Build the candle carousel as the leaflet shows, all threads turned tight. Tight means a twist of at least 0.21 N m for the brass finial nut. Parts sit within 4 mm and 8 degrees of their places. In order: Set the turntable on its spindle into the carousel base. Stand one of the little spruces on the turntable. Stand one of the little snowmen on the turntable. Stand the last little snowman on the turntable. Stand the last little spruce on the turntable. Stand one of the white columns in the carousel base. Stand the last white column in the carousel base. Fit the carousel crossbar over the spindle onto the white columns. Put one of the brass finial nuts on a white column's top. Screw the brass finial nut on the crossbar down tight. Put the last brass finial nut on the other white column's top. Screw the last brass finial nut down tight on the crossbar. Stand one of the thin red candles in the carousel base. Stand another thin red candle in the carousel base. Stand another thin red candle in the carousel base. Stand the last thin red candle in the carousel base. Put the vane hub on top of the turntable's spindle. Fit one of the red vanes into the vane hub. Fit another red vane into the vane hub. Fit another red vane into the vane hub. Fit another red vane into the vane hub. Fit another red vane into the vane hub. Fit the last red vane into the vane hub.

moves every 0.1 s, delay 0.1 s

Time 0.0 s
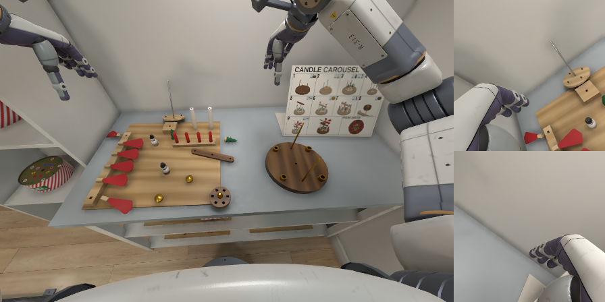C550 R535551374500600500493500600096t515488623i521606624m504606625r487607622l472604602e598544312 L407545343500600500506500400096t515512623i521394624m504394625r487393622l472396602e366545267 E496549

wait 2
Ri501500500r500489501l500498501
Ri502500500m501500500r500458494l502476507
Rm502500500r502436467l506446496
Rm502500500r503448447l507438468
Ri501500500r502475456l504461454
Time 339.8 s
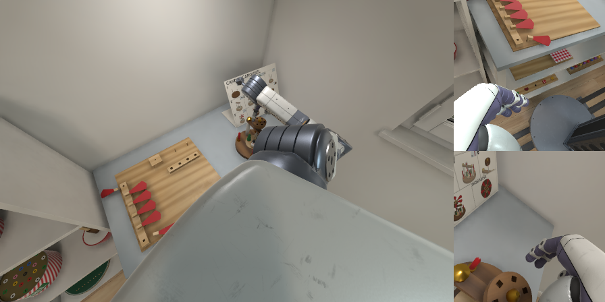C555 R542628395499600501580501560082t515498624i524595625m507596625r490541565l478539559e581600324 L434630174568574501541463417096t515512623i521394624m504394625r487393622l472396602e480589111 E442555

hold
R500498501
hold
hold
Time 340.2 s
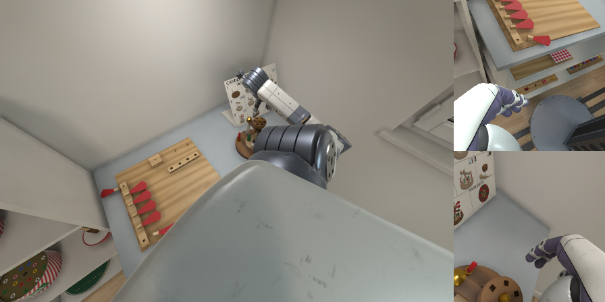C555 R542623395499600501580501560082t515498624i524595625m507596625r490540566l478539559e581598325 L434630174568574501541463417096t515512623i521394624m504394625r487393622l472396602e480589111 E442555

hold
B501505501
B505514504
B509524507
B512534510
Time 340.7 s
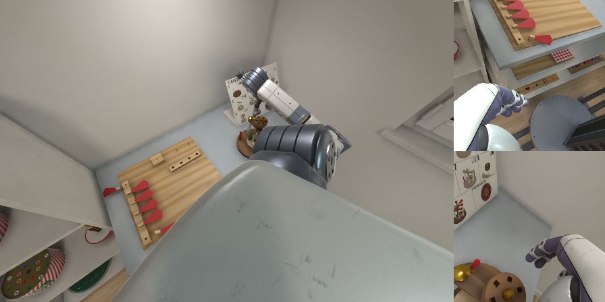C555 R541623395498600500580501560082t515498624i524595625m507596625r490540566l478539559e579598324 L434629174567574501541463417096t515512623i521394624m504394625r487393622l472396602e478589110 E442555

B516543513
B519550515
B522555517
B524559518
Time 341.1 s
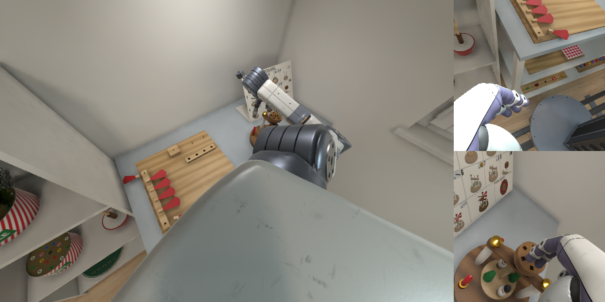C555 R542623395499600501580501560082t515498624i524595625m507596625r490540566l478539559e584598327 L434630174568574501541463417096t515512623i521394624m504394625r487393622l472396602e482589113 E442555

B526562519
B528562519
R499499499 B528562519
B528559518
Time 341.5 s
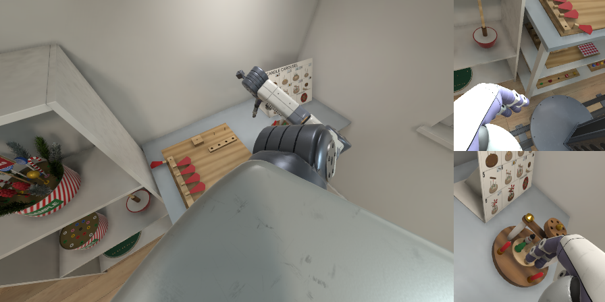C555 R542623395499600501580501560082t515498624i524595625m507596625r490540566l478539559e585598327 L434630174568574501541463417096t515512623i521394624m504394625r487393622l472396602e482589114 E442555

B527554517
B525549516
B523544514
B520536512
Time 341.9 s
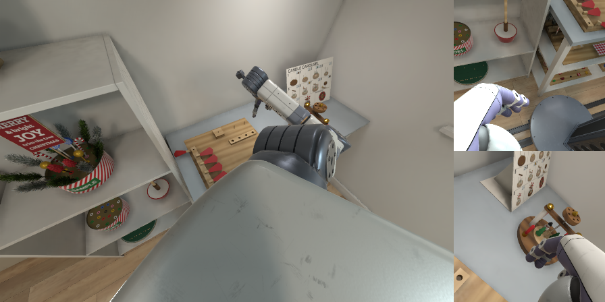C555 R542622395499600501580500560082t515498624i524595625m507596625r490540566l478539559e584598326 L434630174568573501541463417096t515512623i521394624m504394625r487393622l472396602e482589113 E442555

B515527509
B510519506
B505510503
hold
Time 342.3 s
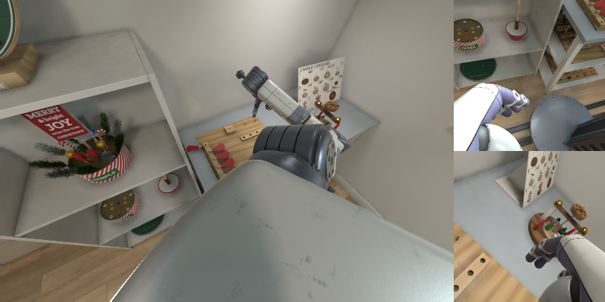C555 R542622395499600501580500560082t515498624i524595625m507596625r490540566l478539559e582598326 L435630174568573501541463417096t515512623i521394624m504394625r487393622l472396602e481589112 E442555

hold
hold
hold
hold
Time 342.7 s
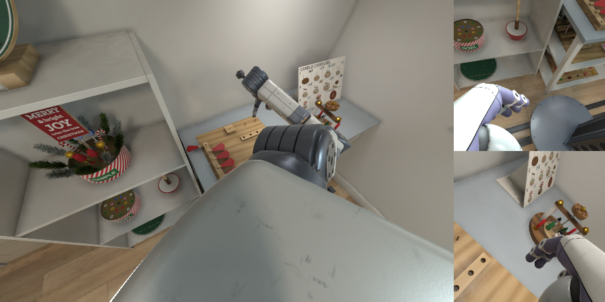C555 R541623395499600501580501560082t515498624i524595625m507596625r490540566l478539559e580598325 L434629174568574501541463417096t515512623i521394624m504394625r487393622l472396602e479589111 E442555

hold
hold
hold
hold
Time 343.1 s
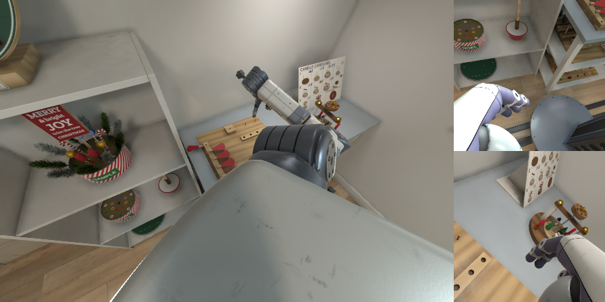C555 R542622395499600501580501560082t515498624i524595625m507596625r490540566l478539559e581598325 L434630174568574501541463417096t515512623i521394624m504394625r487393622l472396602e480589111 E442555

R500504500e500504500 L500505500e500504500
R500511500e500511500 L500512500e500511500
R500519500e500519500 L500519500e500519500
R500525500e500523499 L500524500e500523500
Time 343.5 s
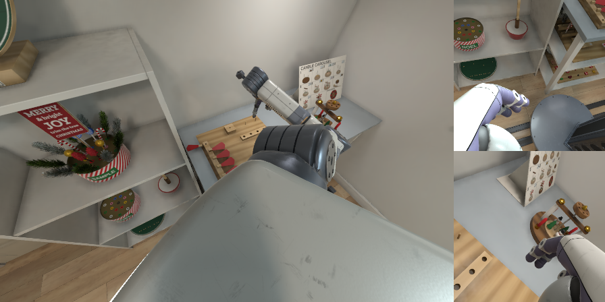C555 R542623395499600501580501560082t515498624i524595625m507596625r490540566l478539559e581598325 L434630174568574501541463417096t515512623i521394624m504394625r487393622l472396602e480588112 E442555

R500528500e500525498 L500527500e500524501
R500525500e500523499 L500525500e500523500
R500522500e500522500 L500523500e500522500
R500521500e500522500 L500521500e500522500
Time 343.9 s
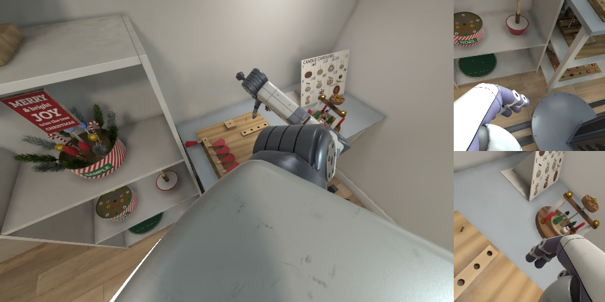C555 R542624395499600501580501560082t515498624i524595625m507596625r490540566l478539559e581599325 L434631174568574501541463417096t515512623i521394624m504394625r487393622l472396602e480589112 E442555

R500522500e500522500 L500522500e500522500
R500522500e500522500 L500522500e500522500
R500522500e500522500 L500522500e500522500
R500521500e500522500 L500521500e500522500
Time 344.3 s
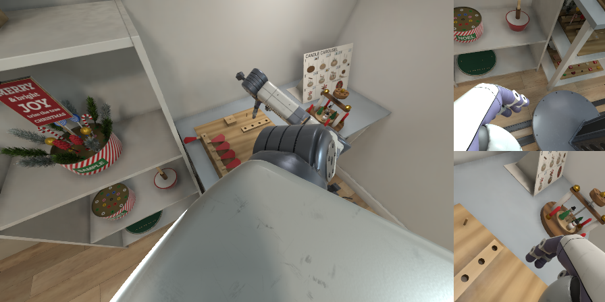C555 R542624395499600501580501560082t515498624i524595625m507596625r490540566l478539559e581598325 L434632174568574501541463417096t515512623i521394624m504394625r487393622l472396602e480588112 E442555

R500518500e500521501 L500518500e500521500
R500513500e500518502 L500513500e500519499
R500506500 L500506500
hold
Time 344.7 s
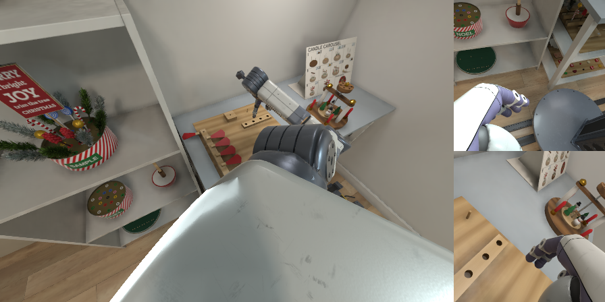C555 R542622395499600501580501560082t515498624i524595625m507596625r490540566l478539559e581598325 L434629174568574501541463417096t515512623i521394624m504394625r487393622l472396602e480589111 E442555

hold
hold
hold
R488501503500492500500t500506500i500494500m500494500
R476502506500482501500t500512500i500488500m500488500
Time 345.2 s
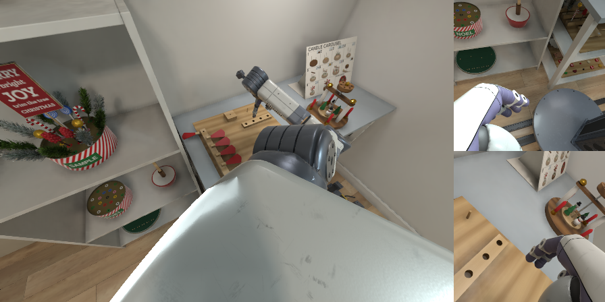C555 R541623395499600501580501561082t515498624i524595625m507596625r490540566l478539559e581598326 L434630174568574501541463417096t515512623i521394624m504394625r487393622l472396602e480589111 E442555

R467502512499471502500i500488500m500488500
R464504516499463502500t500511500i500488500m500488500e504491505
R466504517499459503500t500510500i500488500m500488500e506489504
R469505516498458503500t500510500i500488500m500488500
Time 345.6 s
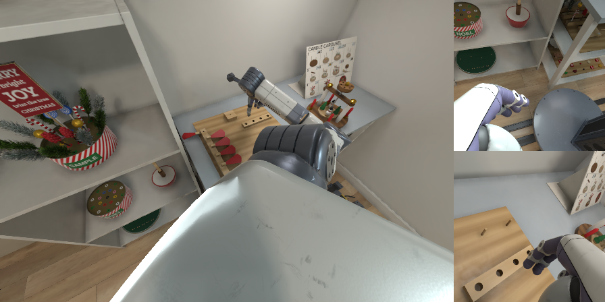C555 R530623399497600499553503585058t515510625i524582625m506583625r490540566l478539559e581596328 L434630174568574501541463417096t515512623i521394624m504394625r487393622l472396602e480589111 E442555

R472504515498459502500t500509500i500488500m500488500
R473505513498458502500t500510500i500495500m500495500
R474505511498458502500t500509500i500496500m500495500
R475505509498458502500t500502499i500497499
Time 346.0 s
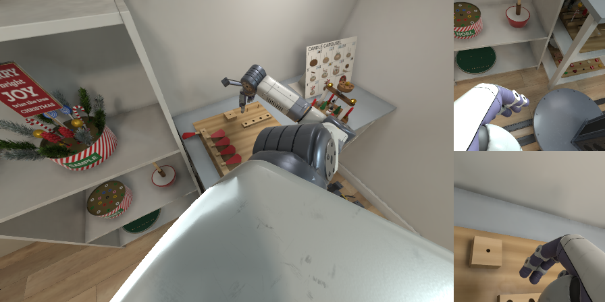C555 R517625405497600493496507600032t515521625i524568625m506569625r490540566l478539559e582592330 L434629174568574501541463417096t515512623i521394624m504394625r487393622l472396602e480589111 E442555

R475505507498458501500t500503500i500498500e496481518
R474506506498457501500t500503499i500498499e492479522
R475506504497458500500t500502500i500500501e487480525
R474505502497458500500t500503499i500498500m500498499
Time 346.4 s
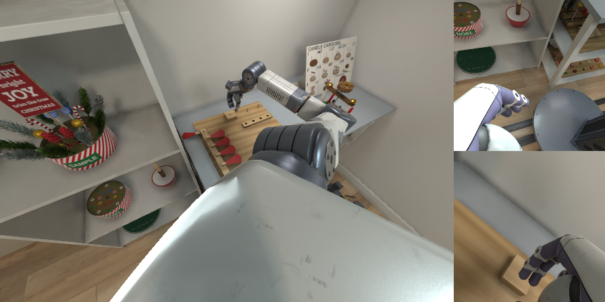C555 R505628408502599488434510575024t515527624i524566625m506566625r490540566l478539559e579583340 L434630174568574501541463417096t515512623i521394624m504394625r487393622l472396602e480589111 E442555

R474505499498459500500t499500500i500501500m499500500
R475506497498459499500m500501500
R479505495498464499500i500501500m500501500
R483504496499468499500
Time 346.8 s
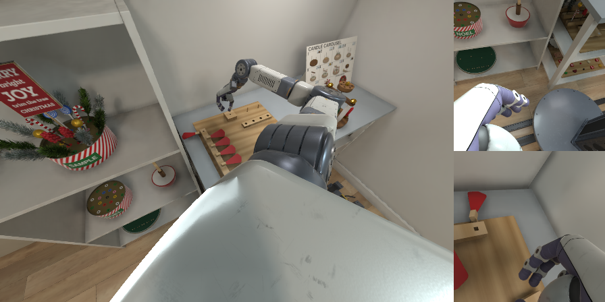C555 R495630407511599489404514526023t515528624i524566625m506566625r490540566l478539559e569574351 L434629174568574501541463417096t515512623i521394624m504394625r487393622l472396602e480589111 E442555

R484505494499470499500e472511512
R482505492499466498500e464523510
R478506490499463498500e457526510
R476506488499460498500
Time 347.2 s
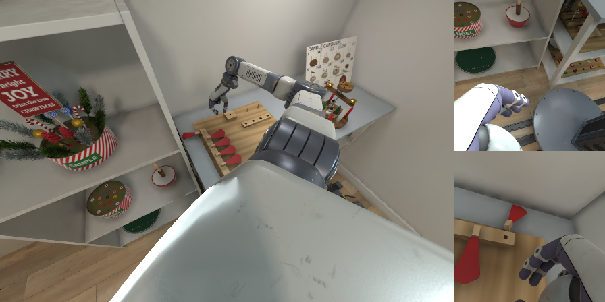C555 R490632405516598493402515487023t515528624i524566625m506566625r490540566l478539559e559578355 L434630174568574501541463417096t515512623i521394624m504394625r487393622l472396602e480589111 E442555

R475506486500458498500
R476505484501458497500
R476506482501458497500
R475507481501458497500
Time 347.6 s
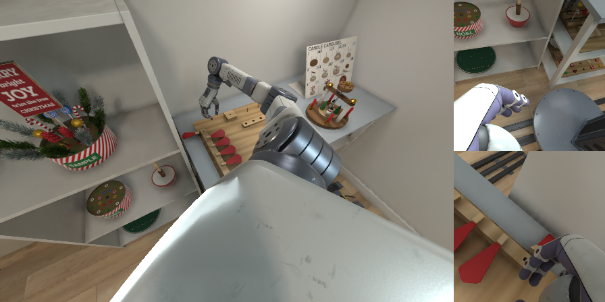C555 R480634400521598504426518435023t515528624i524566625m506566625r490540566l478539559e541585358 L434629174568574501541463417096t515512623i521394624m504394625r487393622l472396602e480589111 E442555

R473508480501459498500
R470509479501459498500e465502500
R468510478502461498500e467496502
R470509483502469499500e471495501
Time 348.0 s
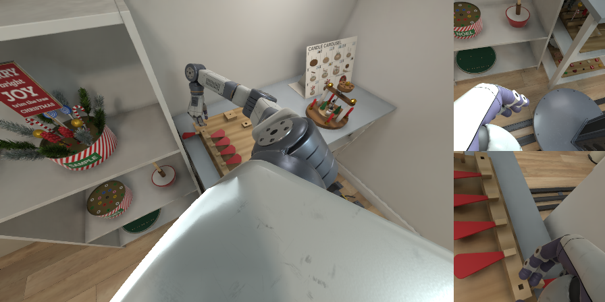C555 R469638392518597517476521405023t515528624i524566625m506566625r490540566l478539559e526587359 L434629174568574501541463417096t515512623i521394624m504394625r487393622l472396602e480589111 E442555

R476508489501479500500
R486505495500489500500
hold
hold
